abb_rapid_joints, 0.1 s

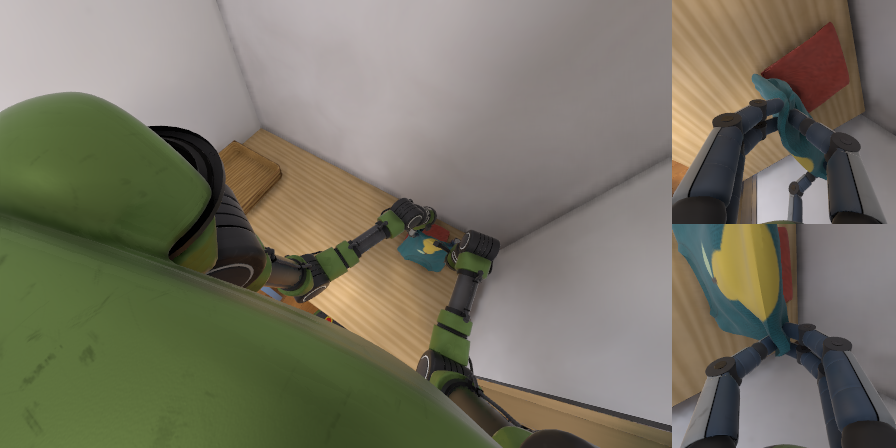R joints -8 4 99 0 -103 7, 575 -163 225, 64 1 -77, 77 1 64, 0, tips 0 -12 144, 12 6 146, -12 3 146. L joints -24 8 92 12 -49 165, 572 -25 226, 17 -12 -98, 79 -57 20, 3, tips 0 11 144, 12 -9 147, -12 -8 146. Torso joints 833. Base. Camera 87 34 1018, 38 25 -89, 55 -84 0
T_ROB_R: MoveAbsJ [-8.0,4.2,98.7,0.1,-103.0,7.1], vmax, fine, tool0;
T_ROB_R: g_MoveTo 0.0;
T_ROB_R: Set_thumb [0.0,-12.0,143.6];
T_ROB_R: Set_index [11.5,6.0,146.5];
T_ROB_R: Set_middle [-11.5,2.9,146.3];
T_ROB_L: MoveAbsJ [-24.2,8.1,91.8,12.1,-49.3,164.6], vmax, fine, tool0;
T_ROB_L: g_MoveTo 2.6;
T_ROB_L: Set_thumb [0.0,11.4,144.4];
T_ROB_L: Set_index [11.5,-8.5,146.5];
T_ROB_L: Set_middle [-11.5,-8.0,145.7];
Set_torso [832.7];
Set_base [0.0,0.0,0.0];

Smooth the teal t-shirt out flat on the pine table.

T_ROB_R: MoveAbsJ [-7.7,6.6,94.5,0.4,-101.9,6.9], vmax, fine, tool0;
T_ROB_R: Set_thumb [0.0,8.6,133.0];
T_ROB_R: Set_index [11.5,-12.7,136.8];
T_ROB_R: Set_middle [-11.5,-14.4,136.9];
T_ROB_L: MoveAbsJ [-23.6,10.0,88.0,12.0,-47.3,164.6], vmax, fine, tool0;
T_ROB_L: g_MoveTo 0.0;
T_ROB_L: Set_thumb [0.0,-9.7,133.6];
T_ROB_L: Set_index [11.5,9.1,138.2];
T_ROB_L: Set_middle [-11.5,8.2,138.1];
Set_base [-0.1,0.2,0.0];
